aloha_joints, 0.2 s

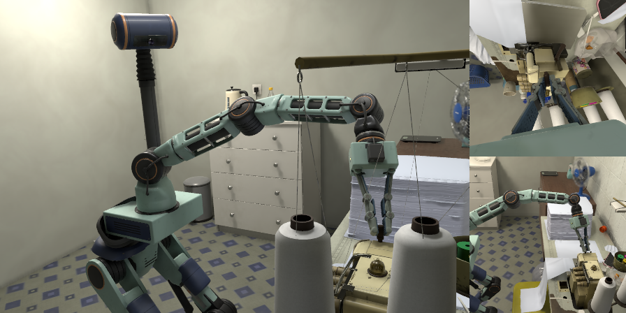R joints -21 62 -51 42 8 70 66, 756 -119 975, 22 -60 -77, 94 34 0, 12. Torso joints 247. Camera 869 -877 1301, -50 84 -22, 86 50 -6
[-0.359, 1.081, -0.892, 0.728, 0.134, 1.225, 1.153, 0.09, 0.247]

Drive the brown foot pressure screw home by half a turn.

[-0.355, 1.092, -0.895, 0.712, 0.134, 1.230, 1.164, 0.00, 0.246]
